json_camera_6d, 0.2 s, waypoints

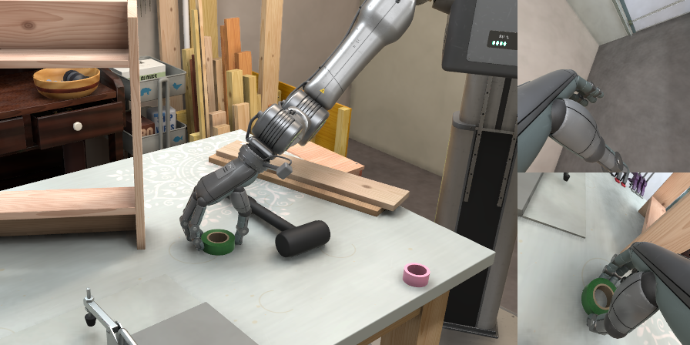R -80 130 1277, -5 91 42, -97 7 -25, 58, tips 18 17 148, 25 93 149, 5 93 149, -15 87 145, -33 89 130. L 943 108 943, -4 91 42, 26 -40 88, 114, tips 18 13 147, 25 -124 148, 5 -124 149, -15 -125 145, -33 -123 122. Camera 675, 4 -91 -42
{"right": {"position": [-0.080, 0.130, 1.277], "rotation": [0.257, 0.414, -0.873, -0.965, 0.067, -0.253], "gripper": 0.058, "thumb": [0.018, 0.017, 0.148], "index": [0.025, 0.093, 0.149], "middle": [0.005, 0.093, 0.149], "ring": [-0.015, 0.087, 0.145], "little": [-0.033, 0.089, 0.130]}, "left": {"position": [0.943, 0.108, 0.943], "rotation": [-0.965, -0.146, 0.218, 0.259, -0.397, 0.880], "gripper": 0.114, "thumb": [0.018, 0.013, 0.147], "index": [0.025, -0.124, 0.148], "middle": [0.005, -0.124, 0.149], "ring": [-0.015, -0.125, 0.145], "little": [-0.033, -0.123, 0.122]}}

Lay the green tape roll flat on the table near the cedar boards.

{"right": {"position": [-0.079, 0.127, 1.275], "rotation": [0.258, 0.414, -0.873, -0.965, 0.068, -0.253], "gripper": 0.044, "thumb": [0.019, 0.031, 0.146], "index": [0.025, 0.083, 0.148], "middle": [0.005, 0.087, 0.148], "ring": [-0.015, 0.086, 0.145], "little": [-0.033, 0.088, 0.130]}, "left": {"position": [0.943, 0.108, 0.943], "rotation": [-0.965, -0.146, 0.218, 0.259, -0.396, 0.881], "gripper": 0.114, "thumb": [0.018, 0.013, 0.147], "index": [0.025, -0.124, 0.148], "middle": [0.005, -0.124, 0.149], "ring": [-0.015, -0.125, 0.145], "little": [-0.033, -0.123, 0.122]}}
